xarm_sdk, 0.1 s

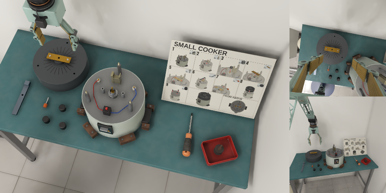R 859 -151 997, -1 -1 -100, 4 -100 1, 126. Base. Camera 168 -679 2141, 43 10 -90, 24 -97 0
arm.set_servo_cartesian([859.0, -151.2, 997.2, 179.2, 0.8, 2.3])
arm.set_gripper_position(607)
base.move(0.0, 0.0, 0.0)

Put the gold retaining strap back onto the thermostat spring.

arm.set_servo_cartesian([872.9, -121.9, 956.3, 179.9, -0.1, -0.1])
